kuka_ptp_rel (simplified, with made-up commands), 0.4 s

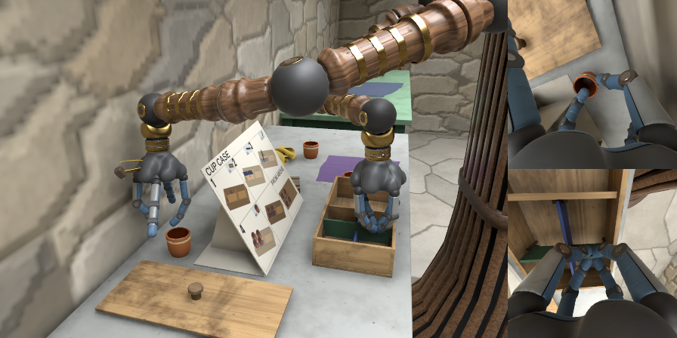R joints -8 58 -97 108 60 -90 -9, 280 245 80, -7 3 -100, -57 82 6, 7, tips 0 -13 178, 12 -2 177, -2 13 178, -13 2 177. L joints 33 73 -94 63 68 -87 -135, 818 314 100, -5 20 -98, 98 21 -1, 26, tips 0 23 179, 146 0 158, 0 -23 179, -146 0 158. Torso joints 427. Base. Camera 420 1217 624, 16 -91 -38, -99 -16 -3

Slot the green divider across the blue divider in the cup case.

R: PTP_REL {A1 0.02, A2 -0.08, A3 -0.08, A4 -0.11, A5 -0.10, A6 0.10, A7 -0.08}
R: GRIP(0.0)
R: SET_middle({middle_x 0.8, middle_y -0.1, middle_z -1.0})
R: SET_ring({ring_x 0.0, ring_y -1.0, ring_z 0.9})
L: GRIP(26.3)
